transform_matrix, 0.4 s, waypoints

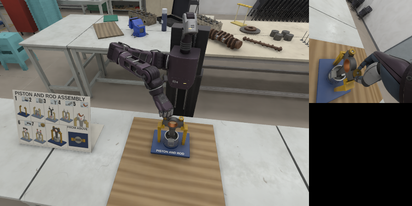R 487 0 230, 0 0 -100, 58 82 0, 8, tips 9 25 104, 14 54 105, 6 36 56, -8 33 51, -17 33 46. Base. Camera 998 110 789, -70 -23 -68, -30 95 0
matrix: -0.816 0.578 -0.003 0.487 0.578 0.816 -0.003 0.000 0.000 -0.004 -1.000 0.230; gripper: 0.008; thumb: 0.009 0.025 0.104; index: 0.014 0.054 0.105; middle: 0.006 0.036 0.056; ring: -0.008 0.033 0.051; little: -0.017 0.033 0.046
base: 0.000 0.000 0.000

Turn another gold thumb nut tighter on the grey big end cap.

matrix: -0.757 0.653 0.001 0.489 0.653 0.757 -0.007 -0.002 -0.006 -0.005 -1.000 0.231; gripper: 0.000; thumb: 0.018 0.052 0.092; index: 0.018 0.026 0.092; middle: 0.006 0.037 0.053; ring: -0.008 0.034 0.048; little: -0.017 0.034 0.043
